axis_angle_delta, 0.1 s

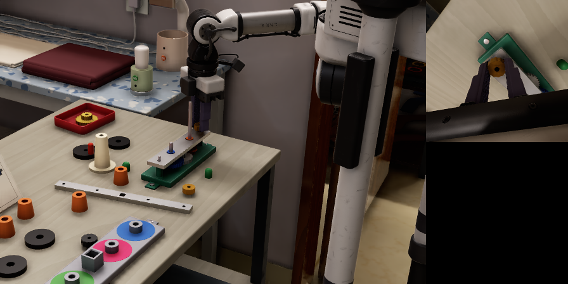R 634 -30 69, 1 0 -100, -98 21 -1, 23. Base. Camera -397 1015 716, 62 -66 -43, -71 -70 4

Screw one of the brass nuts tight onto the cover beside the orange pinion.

position: 0.0 0.0 0.1; rotation: 0.00 0.00 -1.00 6.3; gripper: 0.0
base: 0.0 0.0 0.0
